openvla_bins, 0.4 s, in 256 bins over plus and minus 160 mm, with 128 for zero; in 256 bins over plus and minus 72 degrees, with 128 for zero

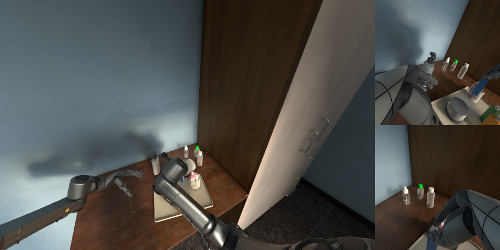R -29 248 709, -29 59 75, 79 -30 54, 0, tips 17 41 134, 18 66 135, 7 47 75, -11 44 66. L -273 310 676, 81 54 20, -10 48 -87, 104, tips 9 10 133, 25 -112 135, 6 -113 135, -11 -113 131. Base. Camera 742, 0 -88 -48

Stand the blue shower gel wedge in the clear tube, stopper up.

141 101 123 128 74 98 0 128 128 128 127 127 128 128 128 126 128 129 125 128 128 128 128 128 128 255 128 128 128 128 128 128 128 128 128 128 128 128 128 128 128
